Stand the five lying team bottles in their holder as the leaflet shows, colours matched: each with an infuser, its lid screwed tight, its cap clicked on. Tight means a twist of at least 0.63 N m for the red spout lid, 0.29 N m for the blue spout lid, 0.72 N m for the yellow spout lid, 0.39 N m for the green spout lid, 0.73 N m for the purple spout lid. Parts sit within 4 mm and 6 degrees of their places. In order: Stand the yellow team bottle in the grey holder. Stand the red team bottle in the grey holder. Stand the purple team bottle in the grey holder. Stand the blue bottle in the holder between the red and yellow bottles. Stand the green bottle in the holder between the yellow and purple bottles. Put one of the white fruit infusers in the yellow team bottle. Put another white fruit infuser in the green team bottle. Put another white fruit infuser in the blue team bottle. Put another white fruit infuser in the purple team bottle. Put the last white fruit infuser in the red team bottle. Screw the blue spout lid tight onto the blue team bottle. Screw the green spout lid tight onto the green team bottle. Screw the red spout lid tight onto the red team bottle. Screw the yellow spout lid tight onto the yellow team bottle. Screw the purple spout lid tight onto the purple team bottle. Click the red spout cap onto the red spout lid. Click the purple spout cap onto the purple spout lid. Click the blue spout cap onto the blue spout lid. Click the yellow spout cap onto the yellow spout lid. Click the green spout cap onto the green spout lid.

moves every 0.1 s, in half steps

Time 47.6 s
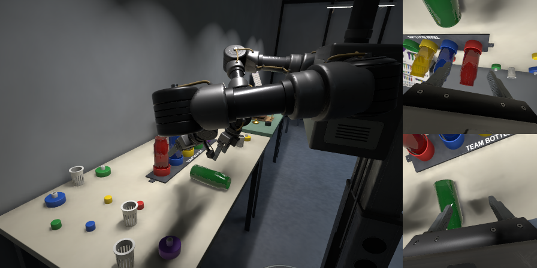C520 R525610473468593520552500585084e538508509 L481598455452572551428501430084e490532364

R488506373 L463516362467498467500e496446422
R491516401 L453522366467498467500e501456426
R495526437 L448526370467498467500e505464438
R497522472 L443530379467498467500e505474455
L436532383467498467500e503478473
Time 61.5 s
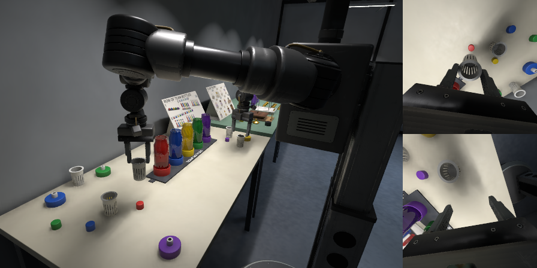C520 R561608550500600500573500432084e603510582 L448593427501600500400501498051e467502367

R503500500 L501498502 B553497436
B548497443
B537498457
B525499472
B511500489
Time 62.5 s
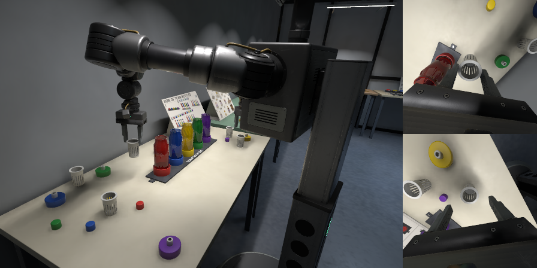C520 R566608568499600500561500420084e614510593 L434592464500600500401500514051e439502408

hold
hold
hold
hold
hold
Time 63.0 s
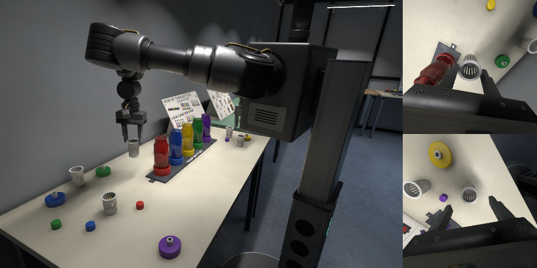C520 R566608567499600500561500420084e614510593 L434592464500600500401500515051e439502408

R498526504500504500486 L502496516e503488515
R498546504500510500500 L505490531e507476534
R500540503 L510480562e513474562
L517474589e519480585
R500504500 L525466607
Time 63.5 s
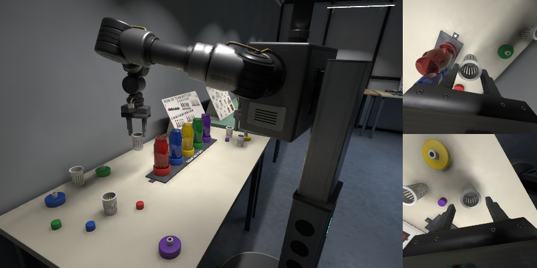C520 R566614568500600500557500418070e612514593 L437588478501600500401501515051e442497419

L533458612
L546450605e543462597
L556446598e550452590
L565444591e552456583
L575446587e555464576
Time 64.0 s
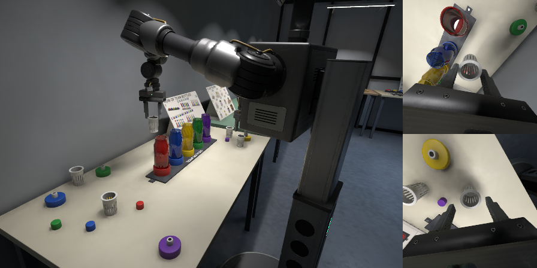C520 R566614568499600500557500418070e612514593 L450576503500600500401500514051e453489443

L581454582e560462573
L589464579e564466572
L597476573
L605486570
L605492565
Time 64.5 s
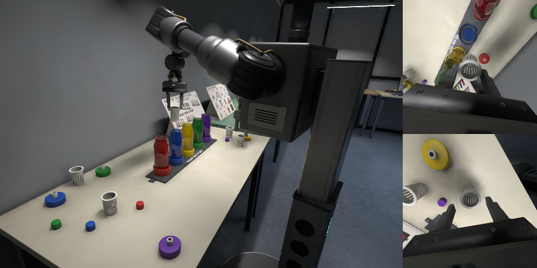C520 R566614568500600500557500418070e612514593 L474569522500600500401500515051e468483460

L599500559
L571514540
L534526520
L509522506
hold
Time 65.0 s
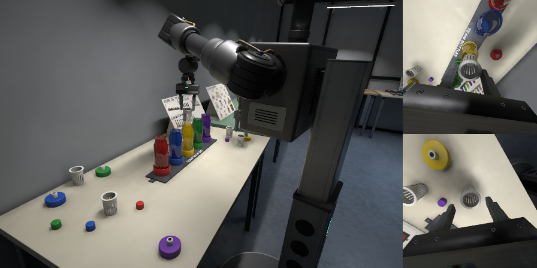C520 R566614568499600500557500418070e612514593 L486572529500600500401500515051e477486470

L499500498
hold
hold
hold
L500510497
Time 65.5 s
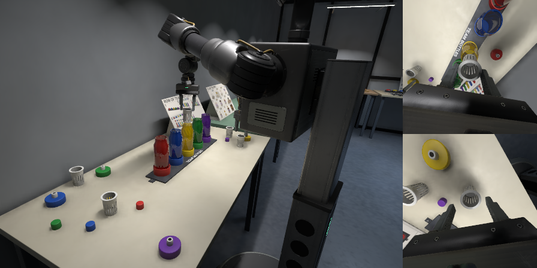C520 R566614568499600500557500418070e612514593 L486572529500600500401500515051e477486470

L502524496
L502542496
L502556499e497532510
L500562500e501532512
L500562500e498540511
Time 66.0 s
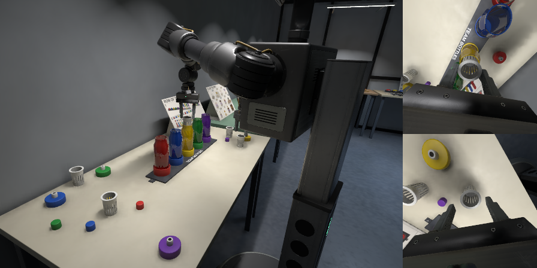C520 R566614568499600500557500418070e612514593 L487585529500600500401500515051e476493471

L500550500e499532508
L499534498e499522506
L500516500501500502500e500512503
L502506499
hold
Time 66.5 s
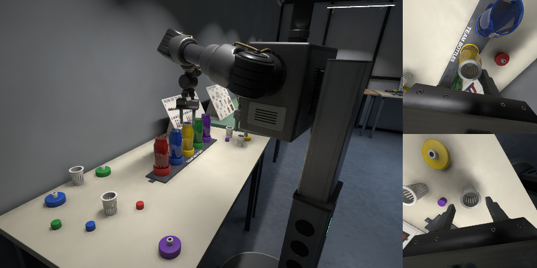C520 R566614568499600500557500418070e612514593 L487591529500600500401500515051e476498472

hold
hold
R502510499 L500500500500500500515
R502522499
R504528499 L500500500
R503524500499500498472
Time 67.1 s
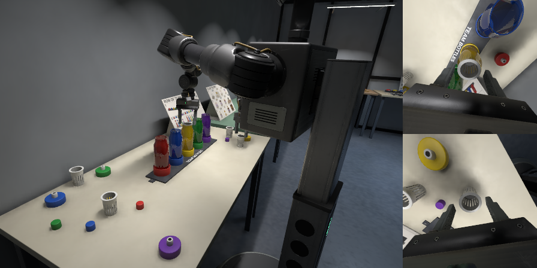C520 R567619568500600500557500418070e612517593 L487591529500600500401500515066e476498472

R502516499
R499506498500500500500
hold
hold
hold
R500494500 L498496497
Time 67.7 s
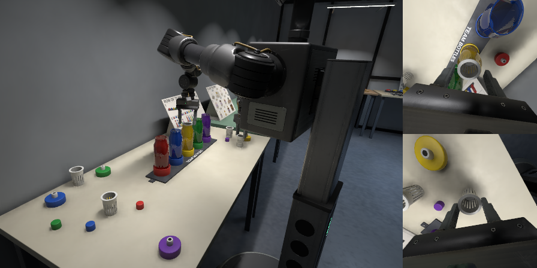C520 R567620568500600500557500418052e611518593 L487591529500600500401500515066e476498472

R493464500 L488480477
R480430497 L475464449500500500504
R450408492 L459470411500498500500
R419402487e434430491 L446486384
R398404485 L437500371499498498500
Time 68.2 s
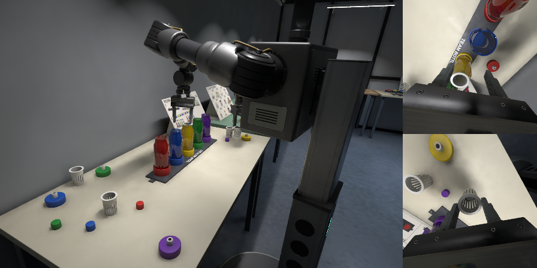C520 R558604567500600500557500418052e606508593 L480585514499600500401499514070e463493459

R392408484 L436502369499498498500e424484384
R394416480e411434468 L438502372499496498500
R395418477e408424458 L442498372
R394420475e412430453 L442498372500498500500
R390422473e413442447 L438500369500498500500
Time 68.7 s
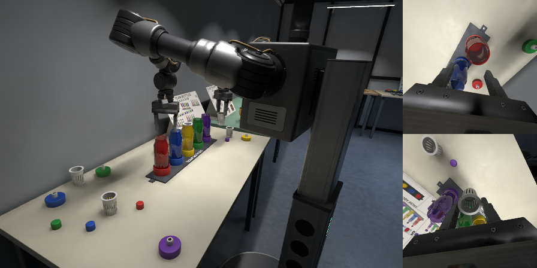C520 R531582562500600500557500418052e583490584 L464586482500600500401500512070e446490429

R389424472e415444440 L438504372
R387428473e414440429 L439510374497498500500
R388446474e415456426 L443518376497496500500
R399474476e421484434 L444526378
R432508485 L444536380500498500500
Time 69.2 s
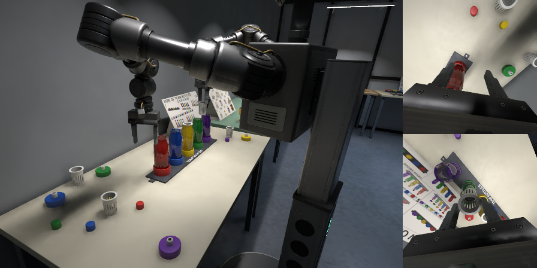C520 R504568556501600499557499418052e561479567 L448589450500600500400500509070e440493396

R465532493 L445546382500498500500
R490532500 L447556385
L450562388498496501500e516560395
L450564388e522562403
L449566391e526562413
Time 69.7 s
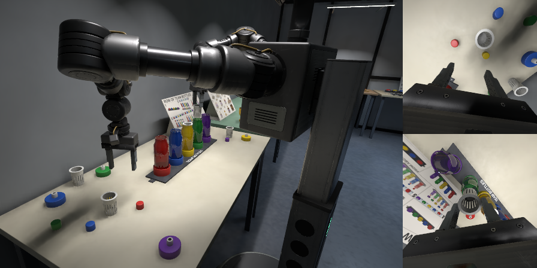C520 R499572555500600500557500418052e557483565 L434603422501600500400501507070e443506368

L457564413e521544436
L472556441500498500500
L486534473
hold
L500500500
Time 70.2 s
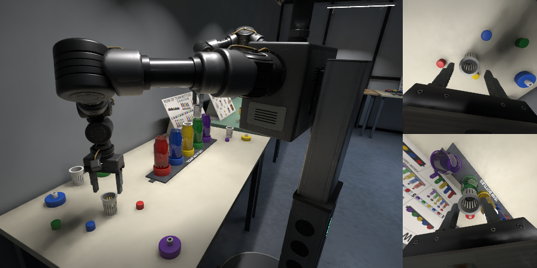C520 R499572555500600500557500418052e557483565 L428614408501600500400501506070e446513360

hold
hold
R502512499
R502526499
R503544500
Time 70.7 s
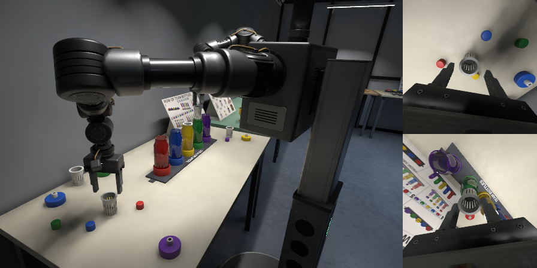C520 R499575554500600500557500418052e557484566 L428614408501600500400501506070e446513360

R501554502
R500562500
R499558498
R500546500
R501532502
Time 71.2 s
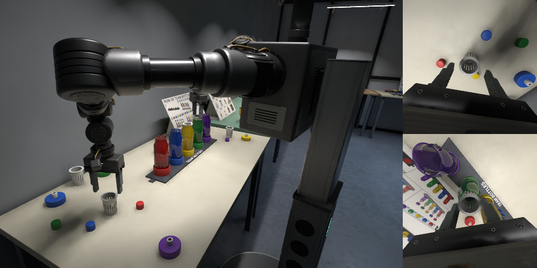C520 R499588554500600500557500418052e554494567 L428614408501600500400501506070e446513360

R501516502
R502506499
hold
hold
hold
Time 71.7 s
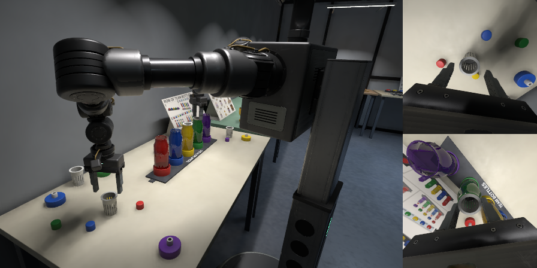C520 R499591555500600500557500418052e554495568 L428614408501600500400501506070e446513360

R500500500500500500515 L501512502
L503522500
L502528499e500522503
L502526499500500503472e502524499
L500516500
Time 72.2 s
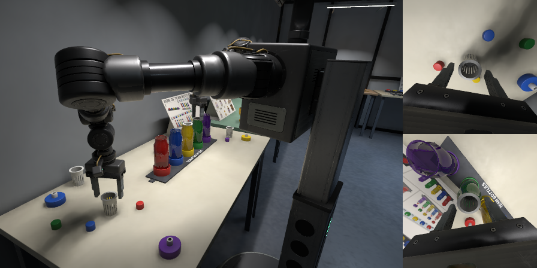C520 R499591555500600500557500418067e554496567 L428620408500600500400500506070e446517360

hold
hold
hold
hold
R502496503 L500494500
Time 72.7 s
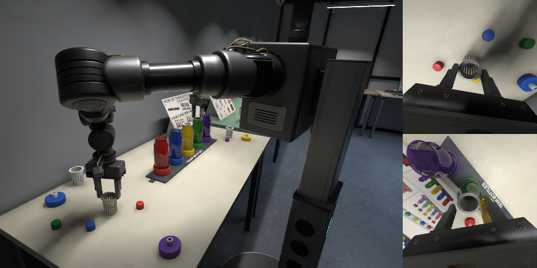C520 R499591555500600500557500418067e554495567 L428620408499600500400499506052e446517360

R520480518 L505462507
R544464540500500500503e545468529 L510428520
R573470568500498500500e573466546 L525406551
R594488590e595480560 L539400578499500498500
R603500599500496500500e603492561 L546402595e477446564
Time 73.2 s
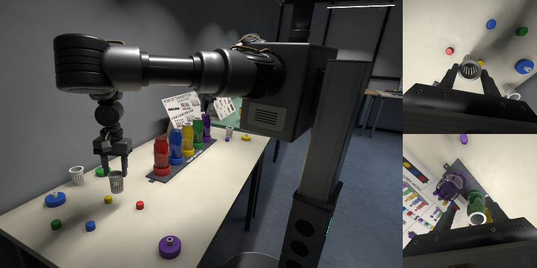C520 R515585569500600500558500418070e567490576 L433601419499600500400499506052e445511363

R605504602e607496556 L547404599e479432577
R602512597500496500500e604510549 L548412601e482416592
R597524590e599530545 L549418600e489418599
R592548584500498500500 L551422606e495424607
R584570580500498500500 L553430612e504424613
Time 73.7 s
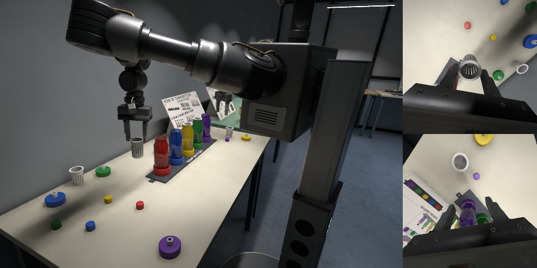C520 R539592592499600500560500420070e593494588 L446580445500600500400500506052e442492385

R578588574e563570526 L554440616e512432619
R573596571502498499500e555576522 L555450618e516448619
R558588554 L557460621e521462618
R540574538 L559468623
R520544518501498502500 L559480623
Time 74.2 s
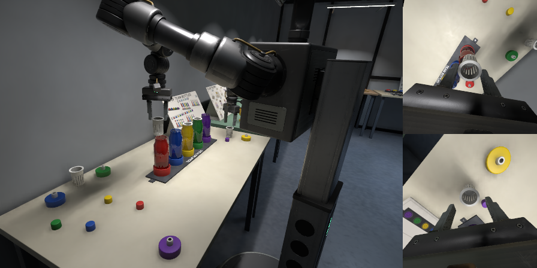C520 R554613606500600500561500421070e604510592 L460569475500600499400500506052e446479416

L558490626
L559498627
L558506618e551504616
L541518584
L523528545
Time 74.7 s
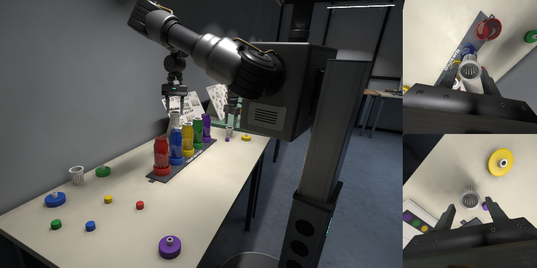C520 R555615606499600500562500421070e604511593 L474570502500600499400500506052e458480445

L505522514
L498510501
hold
hold
hold
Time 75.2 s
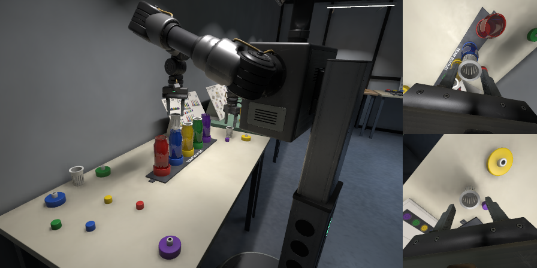C520 R554614606499600500562500421070e604511593 L474573503500600500400500506052e458482447

hold
L499512498
L498526497
L499544498
L500554500
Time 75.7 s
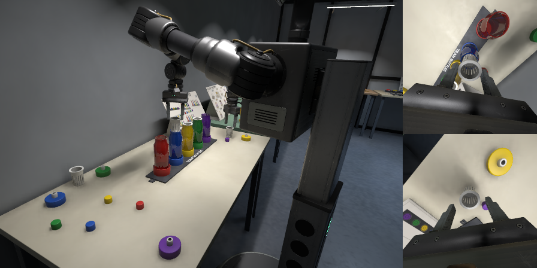C520 R554614605499600500562500421070e604511593 L474579503500600500400500506052e457485448

L500560500
L502558499
L500548497
L500532500
L500516500
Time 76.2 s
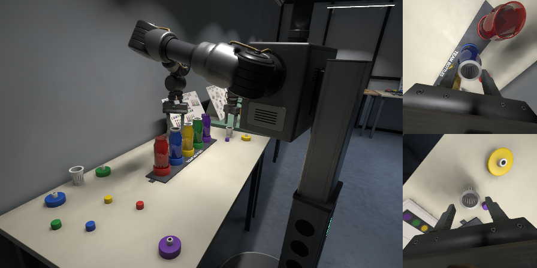C520 R554614606499600500562500421070e604511593 L474590503500600500400500506052e456495450

hold
hold
hold
R500512500 L499498498500500500514
R500522500
R500528500499500498500e494530502 L500500500
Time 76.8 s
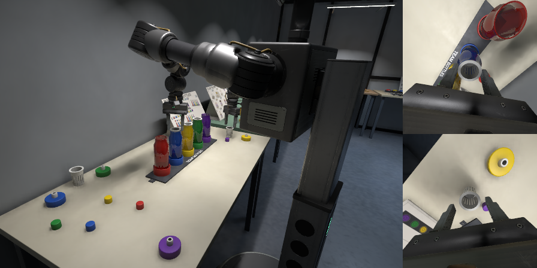C520 R554616606500600500562500421070e604512592 L474591502500600500400500506054e456495450

R500526500499500498473e496530501
R500516500
hold
hold
R499496498 L498496497
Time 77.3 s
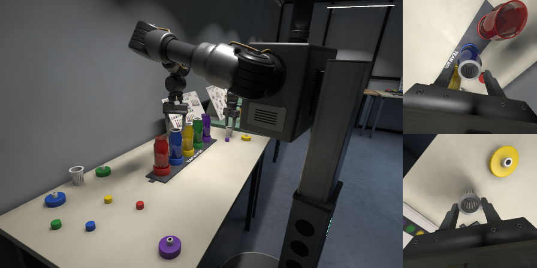C520 R554620606500600500562499422052e603516592 L474591503500600500400500506066e456495450

R500476500 L484478482500496500500e492478479
R500450500 L468460462500490500500e482464454
R500432500 L441462432500484500500e466466421
R502430496 L424476407500480500500
R500454497 L413490395500478500500
